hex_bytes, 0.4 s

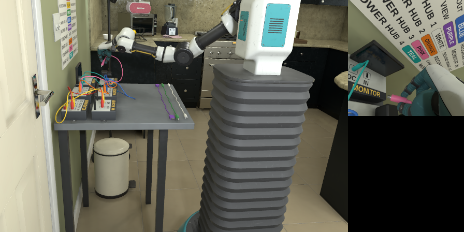R -367 329 1727, -18 89 42, -93 -30 23, 0, tips 14 36 125, 16 58 126, 7 45 63, -10 43 56, -22 42 51. Base. Camera 1338, 2 34 94, 100 -6 0

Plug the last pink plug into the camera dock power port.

7EA7D981F7A06BF68AFFF800800800800800800800800800800800800800800800800800800
